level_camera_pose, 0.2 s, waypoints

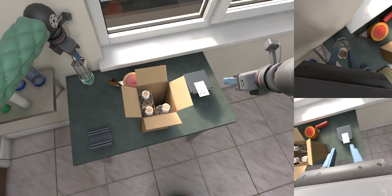R 307 475 282, -13 87 48, 97 0 26, 44. L -289 575 447, 9 99 14, 84 0 -54, 29. Base. Camera 805, 3 91 40, 100 -3 0
R577619321487587548597500526044 L428644362509599514584500446029 B500500500

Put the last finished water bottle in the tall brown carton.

L430633361509599514584500446001
